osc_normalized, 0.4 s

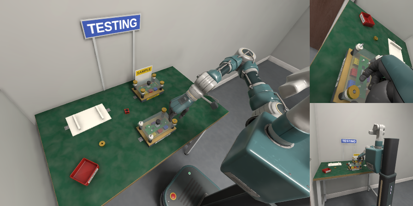R 365 9 893, 1 -1 -100, 39 92 0, 26, tips 14 18 124, 15 75 125, 6 43 73, -10 40 63, -22 40 58. Base. Camera 212 425 1460, 39 -54 -75, -73 -68 12

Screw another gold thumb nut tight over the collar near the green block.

[0.215, -0.132, 0.464, -0.030, -0.077, -0.022, 0.47, 0.000, 0.000, 0.000, 0.000, 0.000, 0.000, 0.000, 0.000, 0.000, 0.000, 0.000, 0.013, 0.006, -0.001, 0.007, 0.000, 0.000, 0.000]
